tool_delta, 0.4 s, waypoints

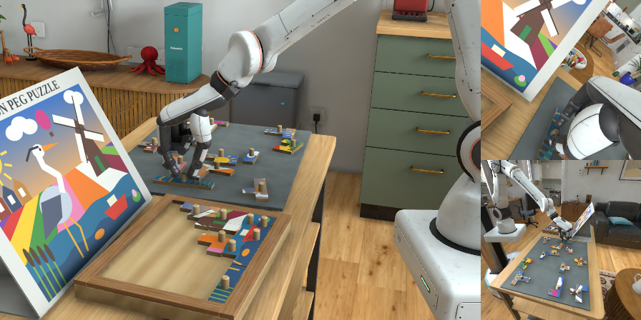R -105 498 1197, 0 100 0, -98 0 22, 4, tips 21 48 177, 22 85 178, 9 62 105, -14 58 93, -30 55 84. Base. Camera 1301, 1 37 93, 100 -3 0

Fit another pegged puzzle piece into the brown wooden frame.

R500500504500500500499t500503500i500498500m500500500r500500500l500500500
